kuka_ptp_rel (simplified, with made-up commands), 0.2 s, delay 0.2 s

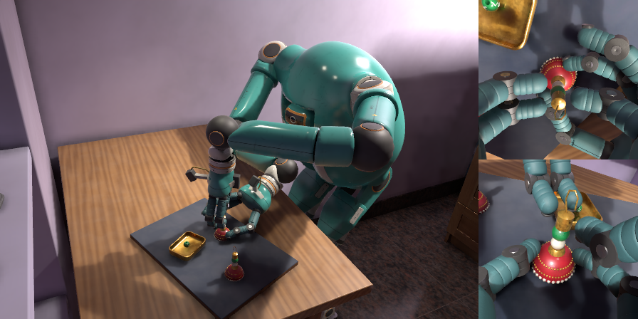R joints 83 -4 -67 79 -20 -81 154, 538 244 37, 91 24 -33, 32 -92 22, 46, tips 0 -25 146, 12 57 146, -12 19 146. L joints 105 71 -72 97 -86 87 -83, 546 242 62, 0 -1 -100, -67 -74 0, 18, tips 0 19 130, 12 -17 131, -12 -17 131. Torso joints 370. Base. Camera 902 924 663, -44 -75 -49, -87 49 4

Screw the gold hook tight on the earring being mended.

R: GRIP(31.1)
L: PTP_REL {A1 0.46, A2 0.34, A3 -0.73, A4 -0.33, A5 0.45, A6 -0.41, A7 23.03}
L: GRIP(18.6)
